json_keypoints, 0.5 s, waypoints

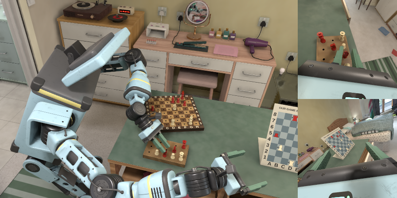R 786 -453 1169, 93 35 -8, 34 -93 -15, 110. L 520 -220 1002, 64 -47 -61, -59 -81 1, 26. Base. Camera 431 -981 1848, 1 80 -60, 100 0 2
{"right": {"points": [674.5, -495.5, 1178.3, 764.6, -393.0, 1178.2, 808.4, -513.9, 1159.0]}, "left": {"points": [443.2, -163.7, 1075.2, 506.4, -238.6, 1002.2, 533.3, -201.8, 1001.9]}, "base": [0.0, 0.0, 0.000]}

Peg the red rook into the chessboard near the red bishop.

{"right": {"points": [674.7, -495.5, 1178.2, 764.7, -393.0, 1178.0, 808.5, -513.9, 1158.8]}, "left": {"points": [443.7, -162.9, 1054.8, 506.8, -237.7, 981.8, 533.7, -200.9, 981.5]}}
